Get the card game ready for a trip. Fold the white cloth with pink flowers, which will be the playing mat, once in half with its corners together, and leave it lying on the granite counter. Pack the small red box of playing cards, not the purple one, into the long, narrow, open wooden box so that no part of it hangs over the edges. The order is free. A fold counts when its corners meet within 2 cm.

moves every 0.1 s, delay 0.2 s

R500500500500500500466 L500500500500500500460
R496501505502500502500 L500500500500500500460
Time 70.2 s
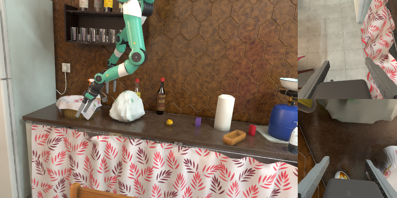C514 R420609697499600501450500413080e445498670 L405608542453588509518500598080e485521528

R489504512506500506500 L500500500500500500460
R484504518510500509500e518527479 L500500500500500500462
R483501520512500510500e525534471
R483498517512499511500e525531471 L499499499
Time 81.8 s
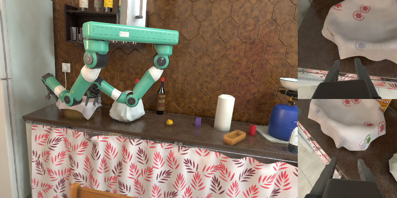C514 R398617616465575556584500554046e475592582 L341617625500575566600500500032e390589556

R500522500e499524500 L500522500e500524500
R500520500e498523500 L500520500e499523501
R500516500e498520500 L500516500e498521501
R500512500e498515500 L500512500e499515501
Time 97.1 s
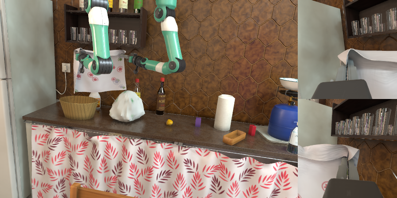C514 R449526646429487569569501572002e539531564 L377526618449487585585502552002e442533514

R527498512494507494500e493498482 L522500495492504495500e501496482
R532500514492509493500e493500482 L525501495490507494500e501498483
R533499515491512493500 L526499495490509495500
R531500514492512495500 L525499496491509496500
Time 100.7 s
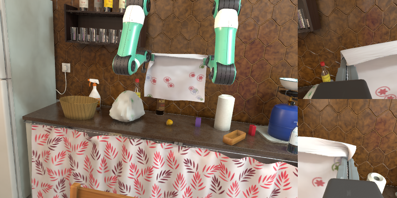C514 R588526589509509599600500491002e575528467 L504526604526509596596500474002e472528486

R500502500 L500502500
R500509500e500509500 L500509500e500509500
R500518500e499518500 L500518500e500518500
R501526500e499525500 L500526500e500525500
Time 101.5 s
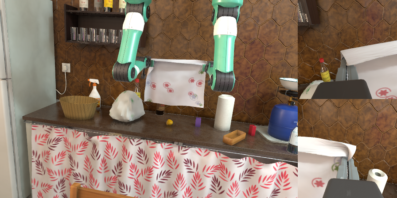C514 R588536589509508599600500491002e575536467 L504536604526509596596501474002e472536486

R500521500e500524500 L500522500e500524500
R501517500e499524501 L500517500e500524501
hold
hold
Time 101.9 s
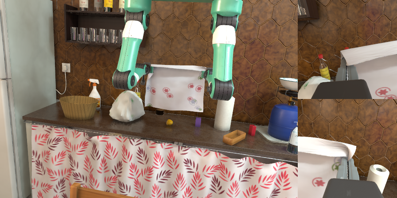C514 R588544589509509599600500491002e575544467 L504544604526509596596501474002e472544486

hold
hold
hold
hold
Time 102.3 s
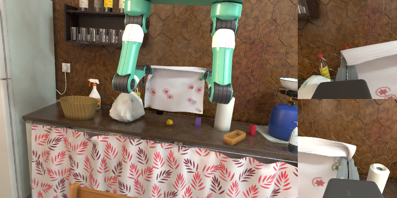C514 R588545589509509599600500491002e575548467 L504545604526509596596501474002e472548486

hold
hold
hold
hold
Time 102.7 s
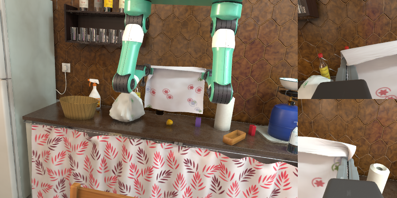C514 R588546589509509599600500491002e575548467 L504546604526509596596501474002e472548486

hold
hold
hold
hold
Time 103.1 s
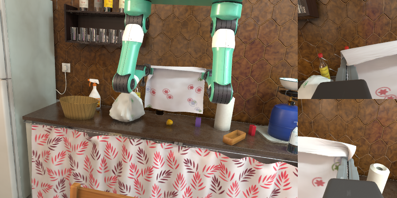C514 R588546589509509599600500491002e575548467 L504546604526509596596501474002e472548486

hold
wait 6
R500509498498501500500 L499508498498500501500
R501521495496501501500 L498518495496500501500
R501535491492501501500 L496530492493500502500
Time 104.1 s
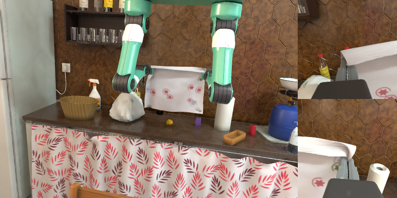C514 R588546589509509599600500491002e575548467 L504546604526509596596501474002e472548486

R502546488490501502500 L495539490490499503500
R502552487488501502500 L494544490489499503500
R503553488488501502500 L494546490488499503500
R503553491487501502500 L495546493488499503500
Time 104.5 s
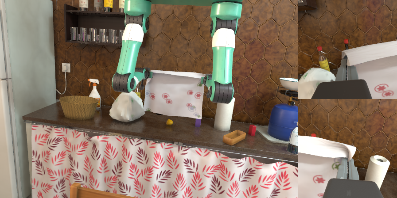C514 R588557586510517598600500490002e575547465 L503555602526517595597501474002e472547484

R503553496488501502500 L496545498489500503500
R505550505489501501500 L499544507490500503500
R506547515490501501500 L502543516491500503500
R508540526492500501500 L505539526492500502500
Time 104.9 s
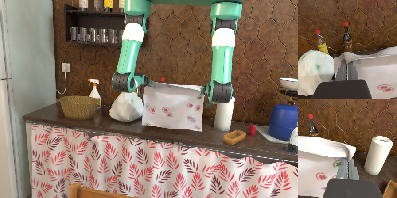C514 R589576583510532594599501489002e574547465 L501572599524531592597500475002e472547483

R509535535493500501500 L507534534493500502500
R509530540494500501500 L508530540494501502500
R509528542495500501500 L509528542494501502500
R509528542495499500500 L510528542494501502500
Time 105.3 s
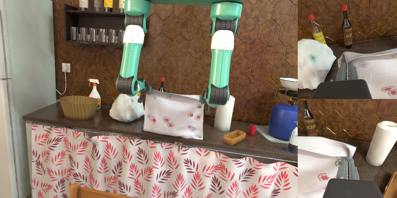C514 R591592591510541591599500489002e575552476 L502587607523541588597500475002e476552494

R509529542495499500500 L510529541494501502500
R509530541495499500500 L510530541494501502500
R508531540495500500500 L510531539494502502500
R507532538494500500500 L510533537494502502500
